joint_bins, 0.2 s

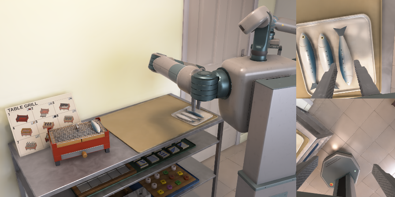R joints 121 67 -90 132 -62 102 -72, 394 -332 369, 0 0 -100, -64 -77 0, 128. L joints 90 9 -109 86 -89 70 101, 607 -27 57, 0 0 -100, 41 -91 0, 41. Torso joints 788. Base. Camera -904 812 873, 87 -29 -40, -32 -95 -1

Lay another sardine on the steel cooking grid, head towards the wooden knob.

128 128 128 128 128 128 128 255 124 127 126 125 125 125 127 81 128 128 128 128
